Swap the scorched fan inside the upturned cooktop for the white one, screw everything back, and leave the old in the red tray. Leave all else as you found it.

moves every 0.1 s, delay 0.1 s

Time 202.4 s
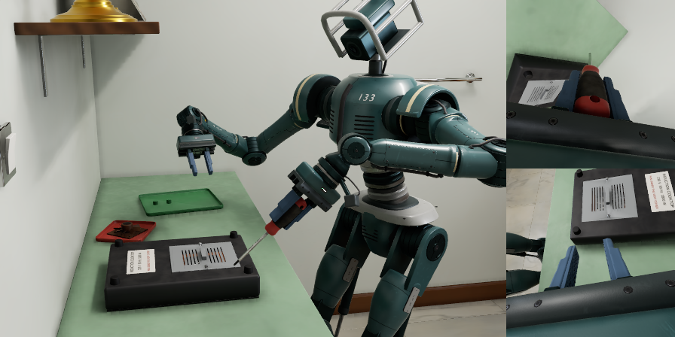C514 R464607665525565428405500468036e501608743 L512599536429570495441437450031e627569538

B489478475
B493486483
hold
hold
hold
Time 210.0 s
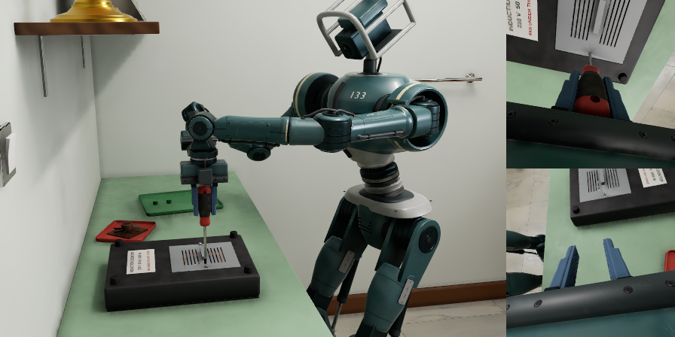C514 R463607682520565426403500474036e505608760 L471611583500600501598500519031e546560580

L499500500500440500500
L500500500501440500500
L499500500500441500500
L500500499500440500500
L500500499500440500500
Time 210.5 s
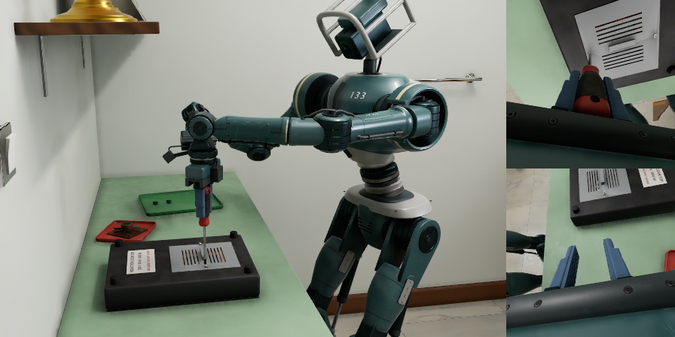C514 R463607682520565426403500474036e505608760 L471611583499600500520500598031e546560581

L500500499500440500500
L500500499500441500500
L500500499500440500500
L500500499500440500500
L501500499501440500500
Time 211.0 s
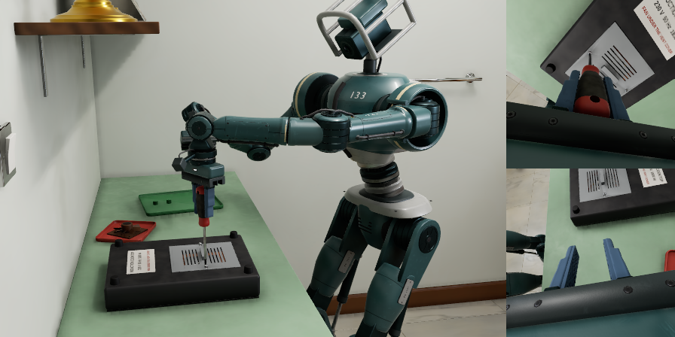C514 R463607682520565426403500474036e505608760 L471611582500600499424500564031e546560581

L501499500500441500500
L501499500500440500500
L501499500500444500500
L501500500500463500500
L500500500500485500500
